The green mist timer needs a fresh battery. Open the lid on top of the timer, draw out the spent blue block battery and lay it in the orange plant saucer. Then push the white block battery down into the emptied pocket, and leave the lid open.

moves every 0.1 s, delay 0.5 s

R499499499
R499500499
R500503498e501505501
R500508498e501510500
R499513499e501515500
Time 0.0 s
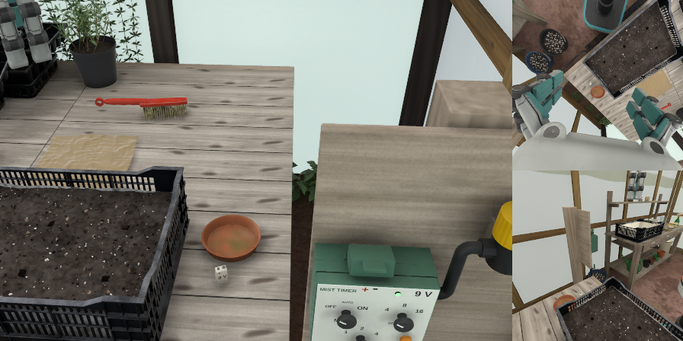C538 R422565406500600500444500583120e337451340

R499517499e501518501
R499521499e502520501
R500524498e503520503
R500521498e502520502
R499518499e501520500
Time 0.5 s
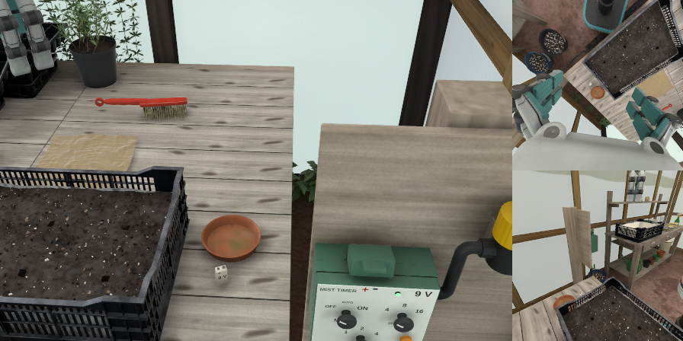C538 R422567406500600500444500583120e337453340

R499518499e500520500
R499519498e501520501
R500519498e501520501
R500518499e501520501
R499519499e501520501
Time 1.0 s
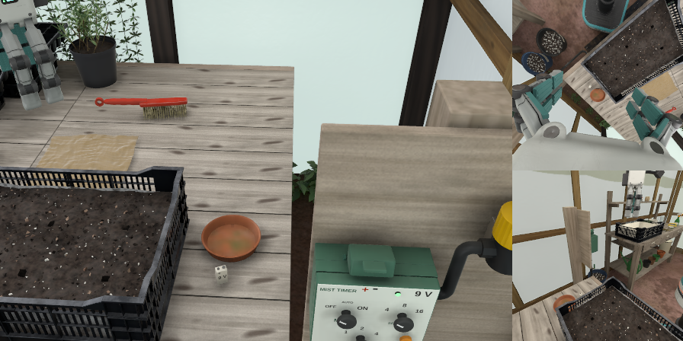C538 R422580406500600500444500583120e338464341

R499519499e501520501
R499518498e500520500
R500518498e501520501
R500518499e501520501
R500519499e501520501
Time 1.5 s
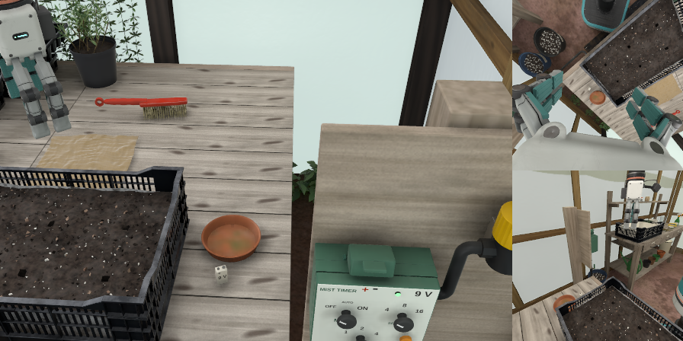C538 R422591406500600500444500583120e338475341

R499518499e500520500
R499518499e500520500
R499519499e501520501
R500519498e501520501
R500519498e501520501
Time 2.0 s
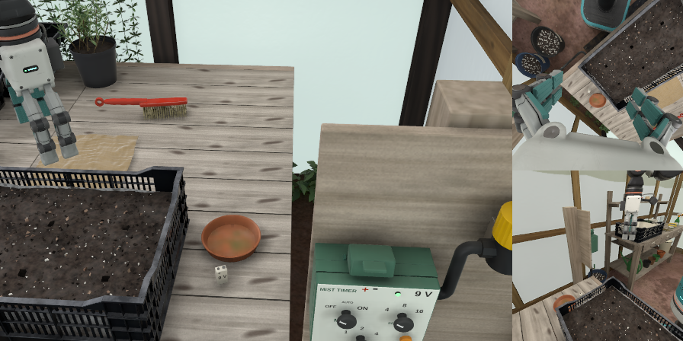C538 R422602406500600500444500583120e338486341

R499518499e501520501
R499517499e500520500
R500518499e501520500
R500519499e501520501
R499516499e499520500
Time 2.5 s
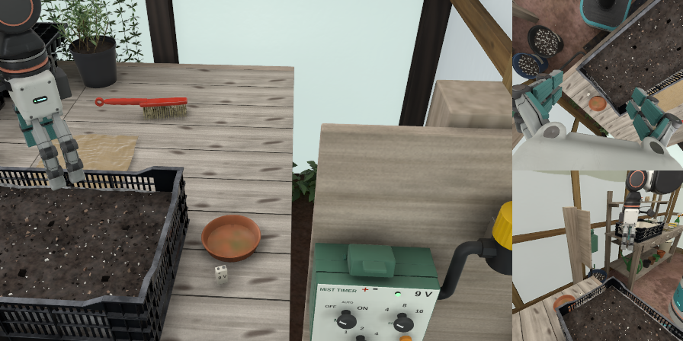C538 R422614406500600500444500583120e338497341

R499511499e497520498
R499507498e498513499
hold
R500500499
hold
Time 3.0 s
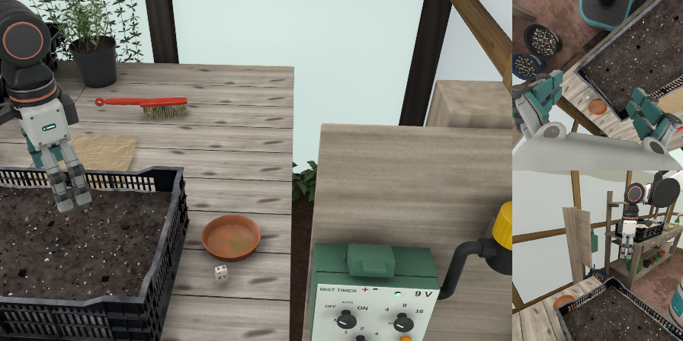C538 R422624406500600500444500583120e338508341

hold
hold
R509499491502507500500
R520499483504515500500
R531499474506521500500
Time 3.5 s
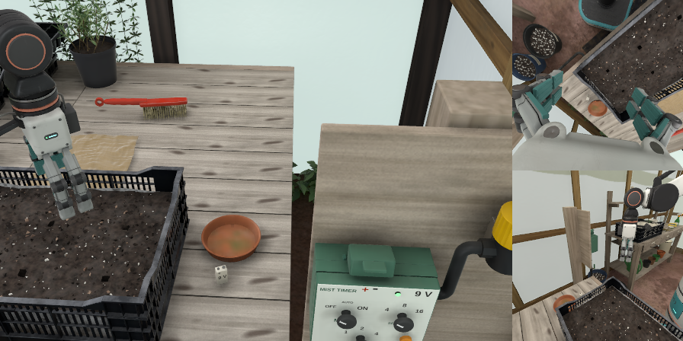C538 R422627406500600500444500583120e337514340

R539499468507524500500
R542499466507525501500
R542499466507526502500
R542499466507526503500
R542499465507525503500
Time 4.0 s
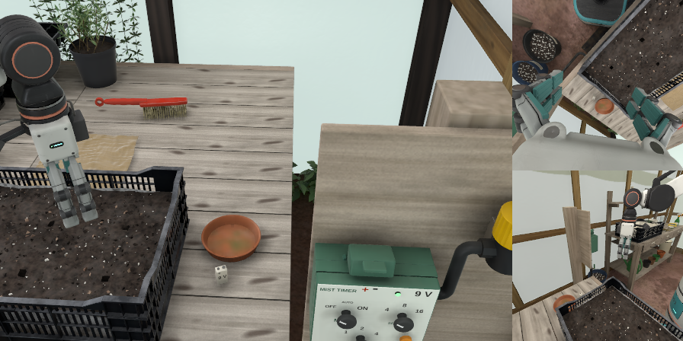C538 R428627402500600504457496590120e338514340

R542499465507525503500
R541499466506525504480
R542499467506525505500
R542499468507525506460
R543499469507525507500
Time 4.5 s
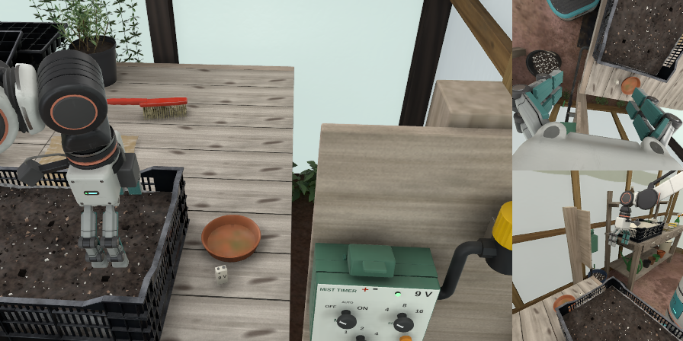C538 R451627384500598518505482598120e347514342

R544499471507524507460
R546499474507524507500
R547498477507524508500
R548498480508523509460
R549499483508523509460
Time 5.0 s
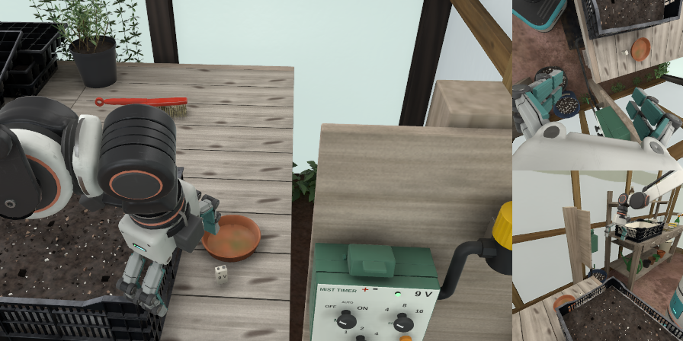C538 R475627365502595531552473581120e364518340

R550499486508523510460
R550498488508523511460
R551498491507522511460
R549498494507522511500
R539498498507519510500
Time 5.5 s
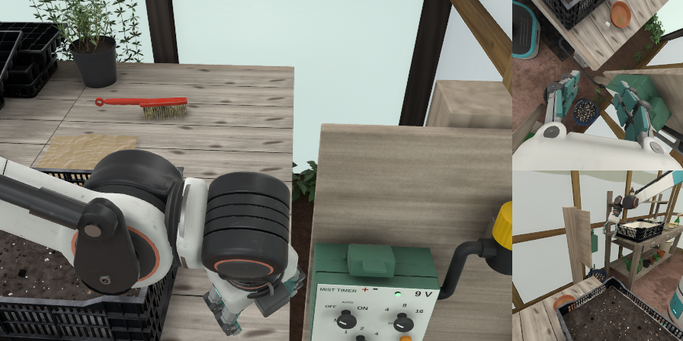C538 R502627352503590543586476545071e386527334

R527498500506514508500
R513498501503508504500
hold
hold
R498498500
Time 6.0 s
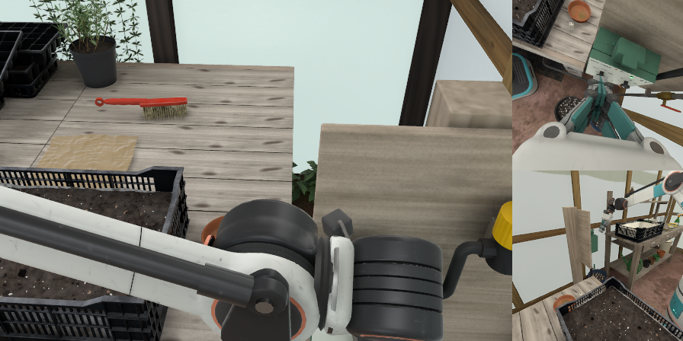C538 R531627347504584554600494502000e409546328

hold
hold
R498497501
hold
R498497500
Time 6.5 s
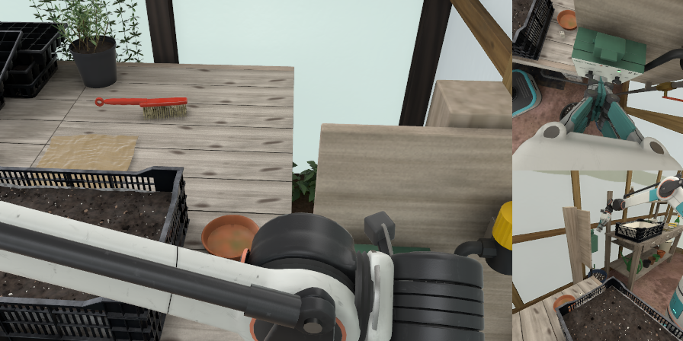C538 R536627347504582557600500492000e415553327

hold
hold
hold
R501500509
R504501518
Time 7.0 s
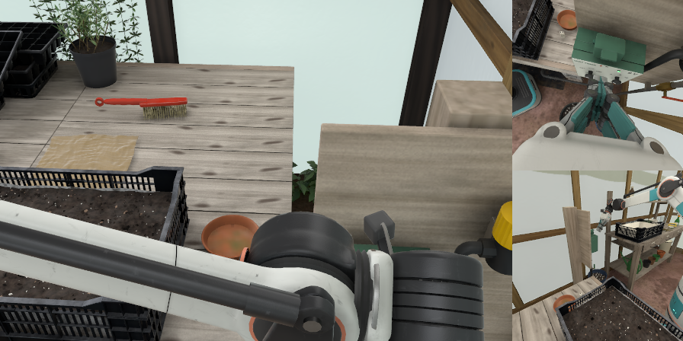C538 R536627347504582557600500492000e415552327

R505498522
R504493521
R501486519
R500482519
R500483520
